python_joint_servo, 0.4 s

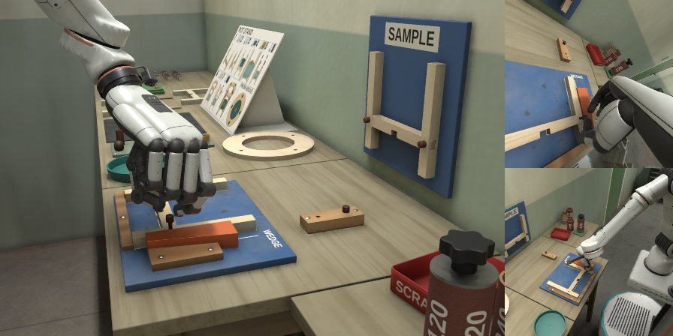R joints -46 17 122 -64 72 94, 441 206 50, -14 -15 -98, 73 -68 0, 5, tips 24 47 154, 26 86 157, 9 62 105, -14 57 94, -30 55 85. Torso joints 501. Base. Camera 394 -496 362, 23 91 -33, 97 -26 -2
arm.servo_j([-0.810, 0.296, 2.122, -1.109, 1.258, 1.639])
arm.gripper.move(0.005)
arm.move_thumb(0.024, 0.047, 0.154)
arm.move_index(0.026, 0.086, 0.157)
arm.move_middle(0.009, 0.062, 0.105)
arm.move_ring(-0.014, 0.057, 0.094)
arm.move_little(-0.030, 0.055, 0.085)
torso.move(0.501)
base.move(0.000, 0.000, 0.000)

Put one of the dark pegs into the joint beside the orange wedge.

arm.servo_j([-0.819, 0.225, 2.226, -1.119, 1.147, 1.958])
arm.move_little(-0.031, 0.056, 0.084)
